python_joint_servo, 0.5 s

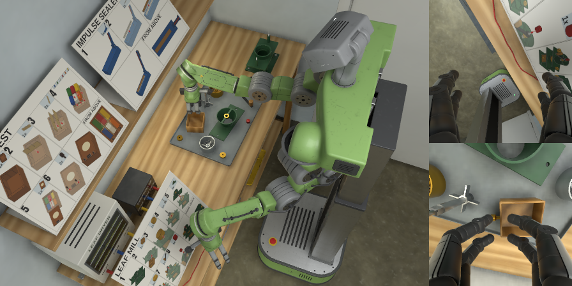R joints -6 26 43 33 135 127 34, 627 -140 86, 0 0 -100, -28 96 0, 22, tips 18 -19 146, 18 19 146, -18 19 146, -18 -19 146. L joints 48 -39 95 61 111 159 -153, 310 452 148, 0 0 -100, 82 -58 0, 126, tips 18 74 147, 18 -74 147, -18 -74 147, -18 74 147. Torso joints 755. Base. Camera 40 807 1580, 25 -46 -85, -93 -36 -8
right.servo_j([-0.103, 0.450, 0.744, 0.581, 2.354, 2.221, 0.599])
right.gripper.move(0.022)
right.move_thumb(0.018, -0.019, 0.146)
right.move_index(0.018, 0.019, 0.146)
right.move_middle(-0.018, 0.019, 0.146)
right.move_ring(-0.018, -0.019, 0.146)
left.servo_j([0.841, -0.688, 1.654, 1.069, 1.935, 2.768, -2.663])
left.gripper.move(0.126)
left.move_thumb(0.018, 0.074, 0.147)
left.move_index(0.018, -0.074, 0.147)
left.move_middle(-0.018, -0.074, 0.147)
left.move_ring(-0.018, 0.074, 0.147)
torso.move(0.755)
base.move(0.000, 0.000, 0.000)

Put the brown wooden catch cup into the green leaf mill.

right.servo_j([-0.105, 0.461, 0.630, 0.607, 2.428, 2.091, 0.679])
right.move_thumb(0.018, -0.019, 0.147)
